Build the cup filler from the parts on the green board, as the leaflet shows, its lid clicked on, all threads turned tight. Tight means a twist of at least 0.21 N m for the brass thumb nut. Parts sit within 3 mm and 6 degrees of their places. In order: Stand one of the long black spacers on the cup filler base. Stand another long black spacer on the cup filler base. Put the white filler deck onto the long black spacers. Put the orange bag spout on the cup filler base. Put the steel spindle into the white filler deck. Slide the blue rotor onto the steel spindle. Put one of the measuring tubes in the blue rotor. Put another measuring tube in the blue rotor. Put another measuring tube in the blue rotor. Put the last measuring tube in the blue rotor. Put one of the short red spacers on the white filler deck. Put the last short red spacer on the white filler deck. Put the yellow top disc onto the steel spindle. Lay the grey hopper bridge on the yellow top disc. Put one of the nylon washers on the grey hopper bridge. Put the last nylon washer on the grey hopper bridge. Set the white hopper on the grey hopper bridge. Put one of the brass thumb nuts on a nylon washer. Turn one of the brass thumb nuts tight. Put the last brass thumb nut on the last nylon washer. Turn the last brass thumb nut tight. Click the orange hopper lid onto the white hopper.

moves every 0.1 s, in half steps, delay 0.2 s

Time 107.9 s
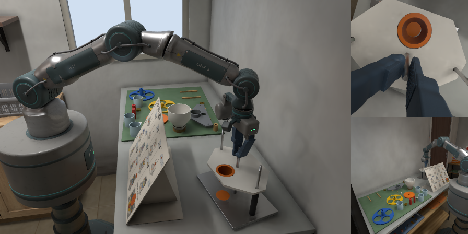C529 R551634431500600500462500592009e462540450

hold
hold
hold
R497496503500500500513
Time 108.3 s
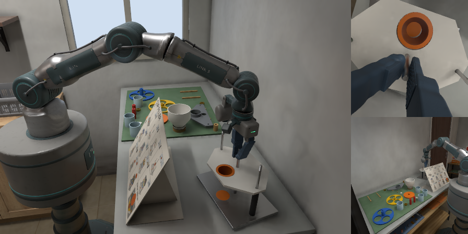C529 R551636431500600500462500592009e462540450

hold
hold
hold
R497498501
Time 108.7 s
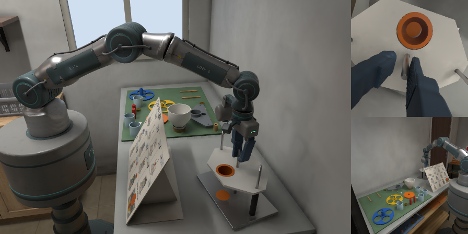C529 R551635431500600500462500592022e462541450

hold
hold
hold
hold
R496496505
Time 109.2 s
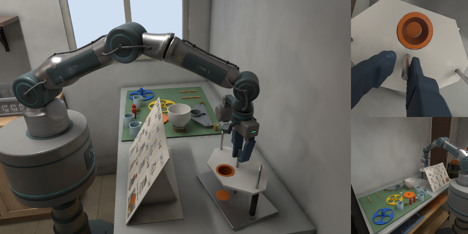C529 R551636431500600500462500592022e462541450

R495492507
R495484507
R497470503
R497446501
R493426506500500500514
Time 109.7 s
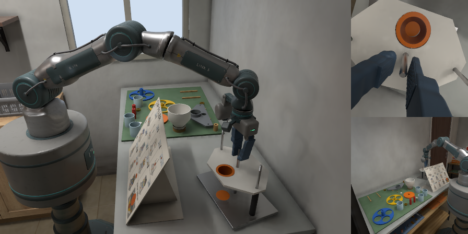C529 R551633432500600500462500592022e461539450

R477424534500496500500
R461438566500488500500
R446466599500482500500
R437494616500480500500
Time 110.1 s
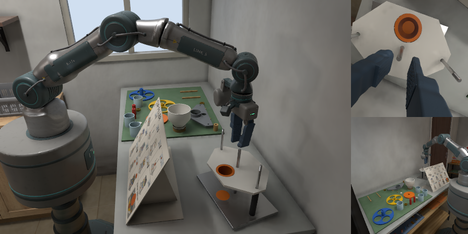C529 R547619438500600500458500591036e456529454

R434512621500478500500
R433516621502478501500
R431518620501478503500
R430518622501480503500
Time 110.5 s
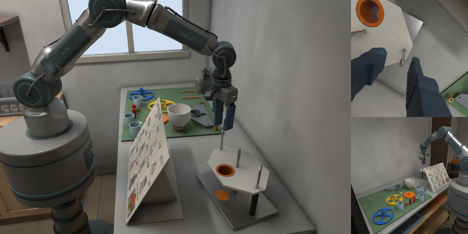C529 R534620463501600500445500583036e447515466

R432518624502480501500
R432518622502478501500
R433518619500478500500
R434518619500478500500
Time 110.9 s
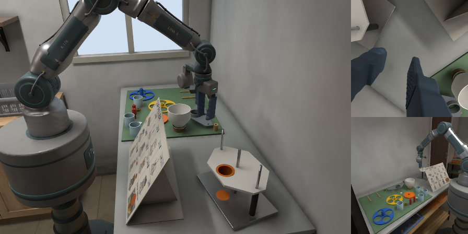C529 R520625488500600500432500574036e439509478

R433518620501478501500
R434518620503478500500
R433518619503478500500
R433518619501480502500
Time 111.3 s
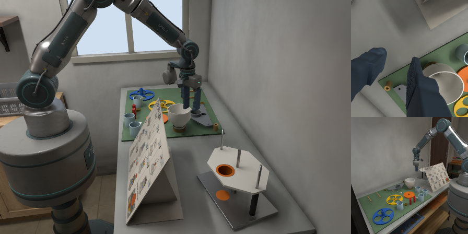C529 R506629514500600499421501562036e434506490

R433518619501480502500
R434520621503478501500
R434520618503478501500
R434518619501478502500
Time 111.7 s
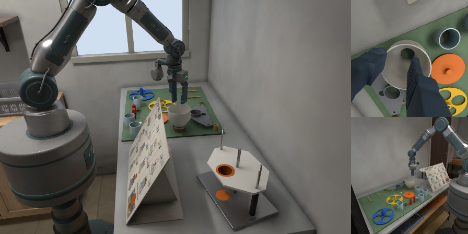C529 R492633539500600499413501549036e429507502

R434518618501478502500
R436518619503478501500
R435518617503478501500
R434518619503478501500
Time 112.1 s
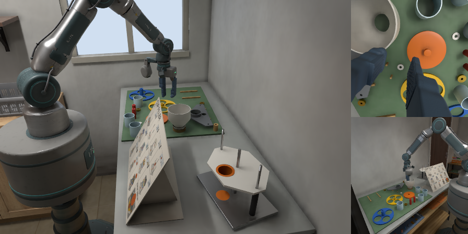C529 R479638564500600499406500534036e424511516

R435518619502480499500
R435518619502480499500
R435518618502478501500
R433518619502478502500
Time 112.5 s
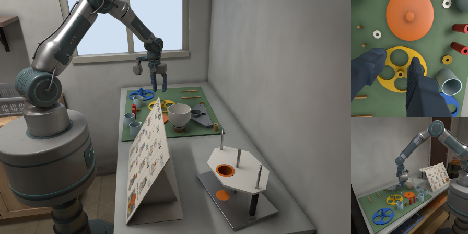C529 R465642590500600499402500519036e419519531

R435518619502478500500
R434518618502478500500
R436518619502478500500
R435518618502480500500
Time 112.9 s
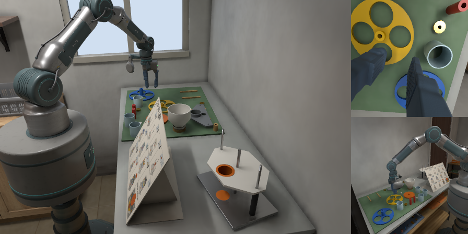C529 R451647615500600499400500503036e413530545

R436524615502480500500
R441528607502480502500
R457534577502486500500
R477532541504492500500
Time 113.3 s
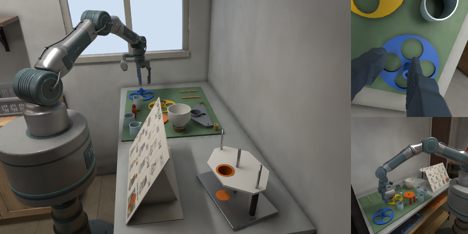C529 R438652640500600498401499488036e407550559

R492518515
R498504502
hold
R499498496500500500500
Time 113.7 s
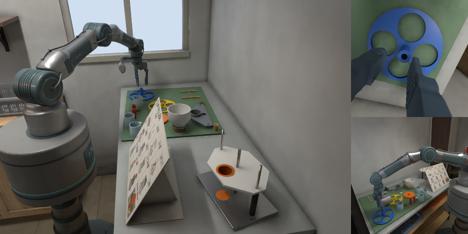C529 R435657646499600499401499484036e405558562

R500496498
hold
hold
hold
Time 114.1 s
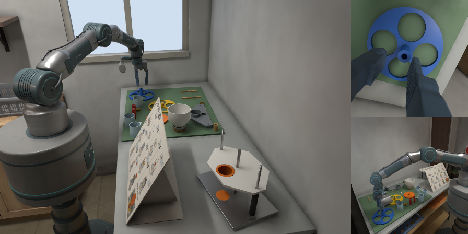C529 R435657646499600499401499484036e405558562

hold
R499496496
R499496492
hold
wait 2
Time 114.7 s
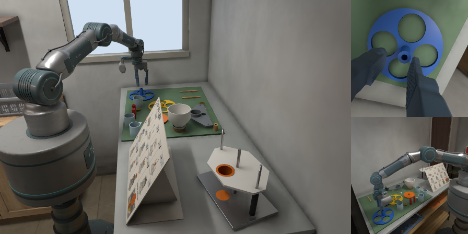C529 R435657645499600499401499484036e405557562

R494508497
R493522495
R493544495
R494556497
R498550498
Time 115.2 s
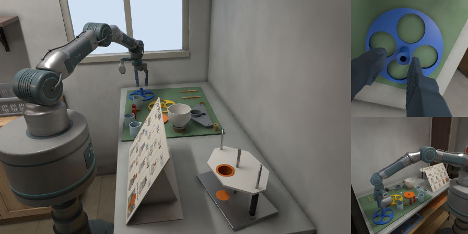C529 R434661645499600499401499484036e405560562

R502530498
R503510496
hold
hold
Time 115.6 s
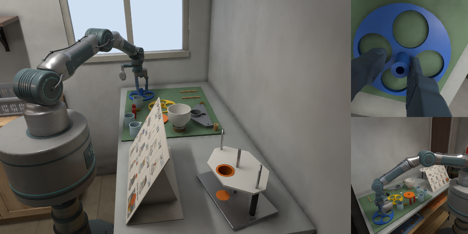C529 R434670645499600499401499484036e406565563

R498496498502500498464
hold
R498496498500500500500
R498498498
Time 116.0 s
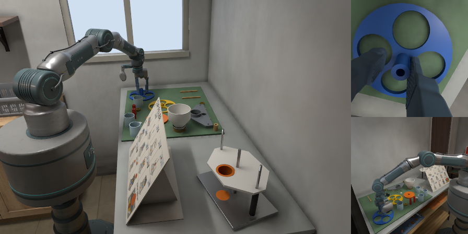C529 R435670645500600500401500484030e406564563

hold
hold
R499474496
R501446492
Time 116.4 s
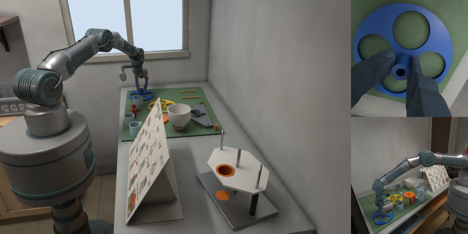C529 R435670645500600500401500484023e406565563

R514412476500504500500
R532400454500508500500
R553410429500512500500
R568432410500516500500
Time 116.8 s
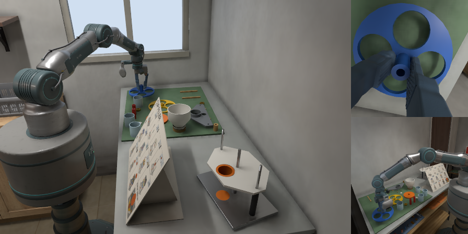C529 R437659642500600500401500486023e407551559

R575452400500518500500
R576462396498518500500
R575470393498520500500
R573472393498520500500
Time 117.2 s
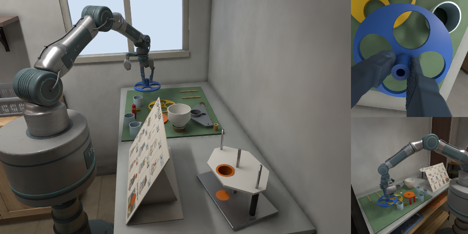C529 R451646624500600501400500498023e414534547

R573472390498520500500
R573472391498520498500
R573472390500520498500
R571472389500520498500
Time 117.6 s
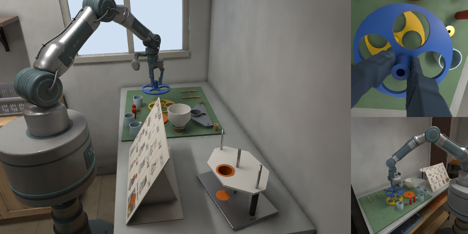C529 R467640601499600500401499512023e421523534

R570472388498520500500
R568472389498520500500
R568472388498520500500
R567472387499520498500
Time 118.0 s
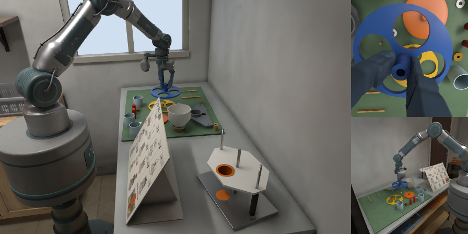C529 R482635578499600501404499527023e427516521

R565472385499520498500
R564472386497520499500
R565472386498520501500
R563472385500520500500
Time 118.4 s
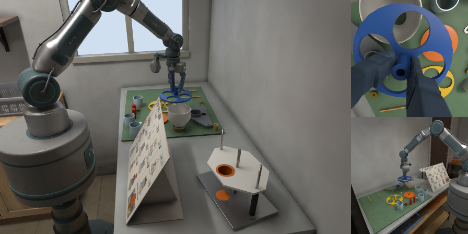C529 R497630555500600501409499541023e432512508

R562472383499520498500
R558470383499520498500
R558472383497520499500
R556472382497522499500
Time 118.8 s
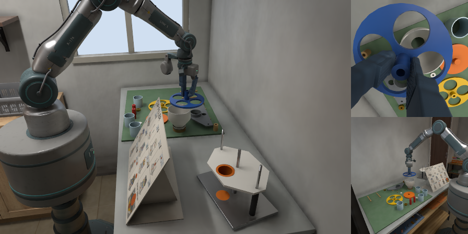C529 R510625531499600501416499554023e436510496

R556472382499522498500
R555470381499522498500
R551472381499520498500
R550472380499520499500
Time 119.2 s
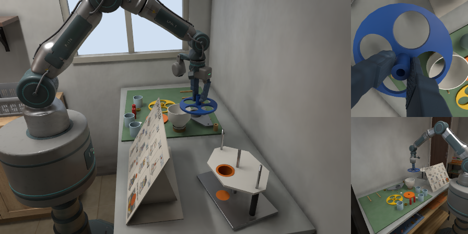C529 R523619506500600501425499566023e441511484

R550472380500522500500
R547472380500522500500
R546472379498520499500
R545472380498520499500
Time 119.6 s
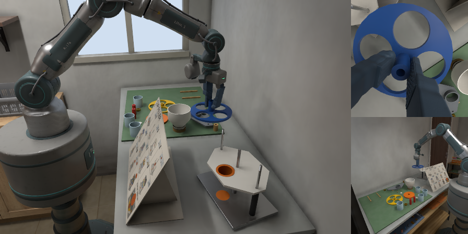C529 R534614481499600501437498577023e446515473

R545472379498522499500
R542478378498522499500
R540492379498522499500
R536512385498520499500
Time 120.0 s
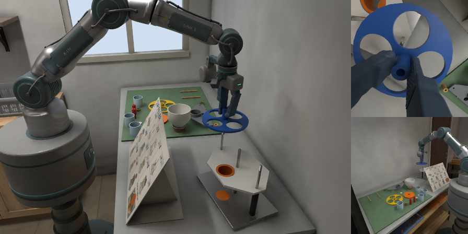C529 R544609455500600501449498586023e452523461

R525538416498516499500
R514554451
R503542484498504499500
R499516497498502499500
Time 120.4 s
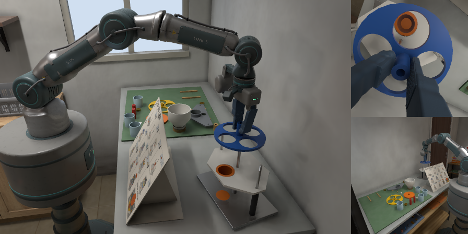C529 R551614434499600502461498592023e459535451

R497500503
hold
hold
hold
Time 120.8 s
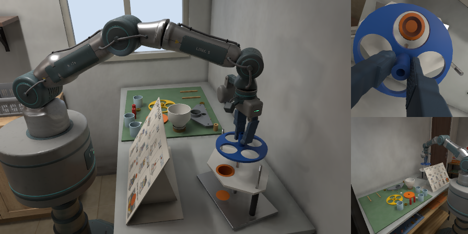C529 R552618432500600501462499592023e460536451

hold
hold
R496496505
R495496507
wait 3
